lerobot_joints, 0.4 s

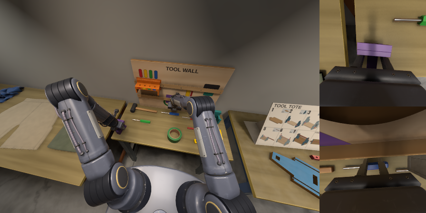R joints -24 76 -16 59 -17 34 31, 664 -8 807, 34 0 -94, 1 -100 0, 30. L joints 23 41 -16 110 30 7 -69, 423 398 786, 26 -2 -97, -8 -100 0, 48. Torso joints 538. Base. Camera 51 15 1548, 64 11 -76, 17 -99 0
{"right_j1.pos": -24.3, "right_j2.pos": 76.2, "right_j3.pos": -16.2, "right_j4.pos": 59.4, "right_j5.pos": -16.6, "right_j6.pos": 34.0, "right_j7.pos": 30.8, "right_grip.pos": 27, "left_j1.pos": 23.0, "left_j2.pos": 41.1, "left_j3.pos": -16.1, "left_j4.pos": 110.3, "left_j5.pos": 29.5, "left_j6.pos": 7.2, "left_j7.pos": -69.1, "left_grip.pos": 43, "t1.pos": 537.7, "forward.pos": 0.0, "left.pos": 0.0, "turn_left.pos": 0.0}

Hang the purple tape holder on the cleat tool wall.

{"right_j1.pos": -24.0, "right_j2.pos": 77.4, "right_j3.pos": -16.5, "right_j4.pos": 59.6, "right_j5.pos": -16.8, "right_j6.pos": 32.3, "right_j7.pos": 30.9, "right_grip.pos": 27, "left_j1.pos": 23.0, "left_j2.pos": 41.1, "left_j3.pos": -16.1, "left_j4.pos": 110.3, "left_j5.pos": 29.5, "left_j6.pos": 7.2, "left_j7.pos": -69.1, "left_grip.pos": 43, "t1.pos": 537.7, "forward.pos": -0.2, "left.pos": -0.1, "turn_left.pos": 0.0}
